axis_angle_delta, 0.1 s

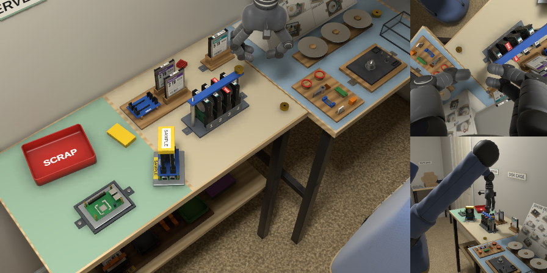R 654 15 192, 0 0 -100, 62 78 0, 30, tips 0 -27 159, 15 25 160, -15 26 160. Camera -95 732 1170, 50 -36 -79, -58 -81 0

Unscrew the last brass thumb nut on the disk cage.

position: 2.8 2.4 -0.5; rotation: 0.00 -0.03 -1.00 22.0; gripper: 3.0; thumb: 0.0 0.0 0.0; index: 0.0 0.0 0.0; middle: 0.0 0.0 0.0
